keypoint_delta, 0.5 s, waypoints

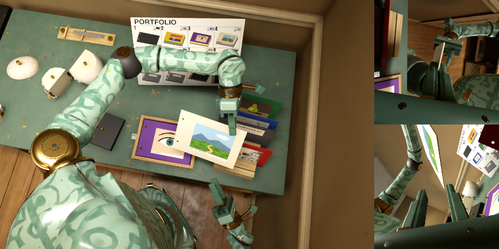R 85 1055 114, -44 -34 83, 25 84 48, 31. L 138 929 264, 11 69 -72, -28 -67 -69, 1. Base. Camera 2019, 0 96 29, 100 0 0

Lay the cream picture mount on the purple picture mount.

R500500500 L446564526484454471480454458 B500500500
